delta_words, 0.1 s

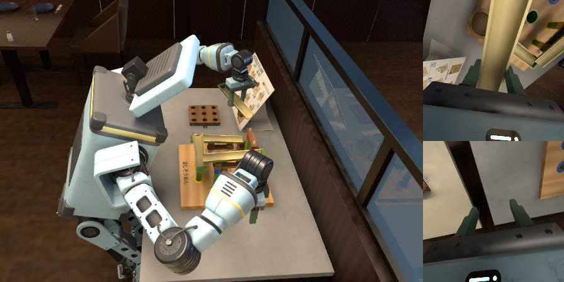R 170 877 713, 5 100 5, -10 -5 99, 64. L 161 881 1335, 0 100 -1, -89 -1 -45, 47. Base. Camera 1193, 3 64 77, 100 -5 0

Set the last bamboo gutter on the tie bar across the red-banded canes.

R right 0 L right 22 up 12 near 50 cw 7 close 10 B500500500
